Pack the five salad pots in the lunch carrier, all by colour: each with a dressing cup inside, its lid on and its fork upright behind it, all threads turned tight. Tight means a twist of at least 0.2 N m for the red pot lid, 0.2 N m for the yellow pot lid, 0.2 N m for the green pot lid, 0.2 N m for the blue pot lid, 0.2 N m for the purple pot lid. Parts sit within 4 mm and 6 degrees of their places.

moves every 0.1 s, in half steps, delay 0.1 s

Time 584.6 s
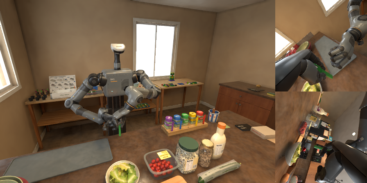C519 R454628438490523403595473484016t518524608i526569609m506543575r487541567e356620523 L477617433500600500595500531000t516467623i524446625m506455563r486457557e537587513

R422486479565542490500 L595498543501496498500
R415486476575548481500 L608498548501494498500
R410484476579552472500 L617496552500492500500
R408484476576554462500 L622498556500492500500
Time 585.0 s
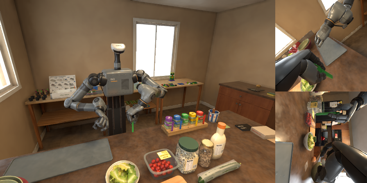C519 R436627434468567433581482444016t518524608i526569609m506543575r487541567e355618521 L498617443501600499594500535000t516467623i524446625m506455563r486457557e553591525

R402482475569556453500 L623498559501492498500
R390482472562556443500 L622496556501492498500
R390484474551550445500 L618496555501492498500e554488580
R399488478537540452500e507510505 L620496555503490499500
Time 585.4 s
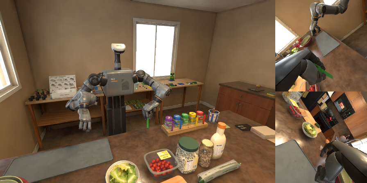C519 R412624429487599491544497410016t518524608i526569609m506543575r487541567e361622517 L527616457501600499591499542000t516467623i524446625m506455563r486457557e570592547

R434492486519524469500e496498505 L622496556503490499500
R472496495507510488500 L624496557500490500500
L624498557500490500500
L624498557501490498500
